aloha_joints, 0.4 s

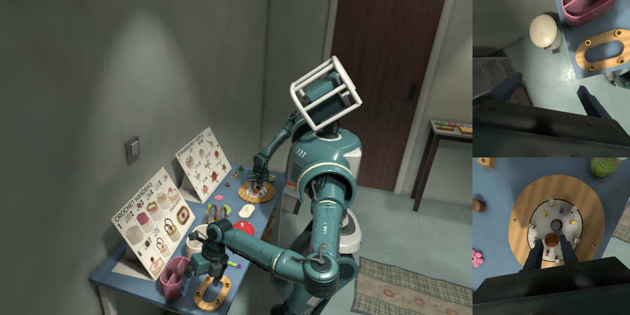R joints 33 84 -75 123 -136 69 128, 284 -418 44, 8 -27 -96, -96 -27 0, 32. L joints 31 79 -37 115 -116 80 -15, 426 417 189, 28 13 -95, -70 -65 -30, 110. Torso joints 420. Base. Camera 256 1146 1003, 8 -89 -45, -100 -10 2
[0.547, 1.372, -0.641, 2.011, -2.026, 1.395, -0.263, 1.00, 0.579, 1.465, -1.314, 2.149, -2.367, 1.199, 2.236, 0.29, 0.420, 0.000, 0.000, 0.000]

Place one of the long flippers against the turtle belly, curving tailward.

[0.547, 1.372, -0.641, 2.012, -2.026, 1.396, -0.263, 1.00, 0.602, 1.628, -1.274, 2.175, -2.272, 1.109, 1.958, 0.29, 0.420, 0.000, 0.000, 0.000]
